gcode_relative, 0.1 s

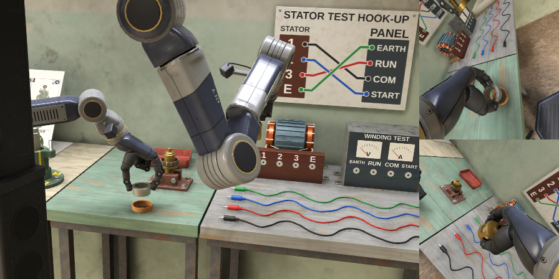R 437 -286 207, 0 0 -100, 84 55 0, 39, tips 15 19 124, 24 73 126, 6 74 126, -10 43 56, -22 42 51. L 312 -47 67, 0 0 -100, -67 74 0, 43, tips 15 -16 124, 23 -74 125, 6 -74 125, -10 -42 56, -22 -42 51. Base. Camera -718 -680 548, 88 39 -28, 41 -91 3

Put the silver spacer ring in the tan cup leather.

T1 G91 G1 X0.0 Y0.0 Z0.0 A0.0 B0.0 C0.0 S24.7
T2 G91 G1 X0.1 Y-0.3 Z-6.0 A0.0 B0.0 C0.0 S28.1
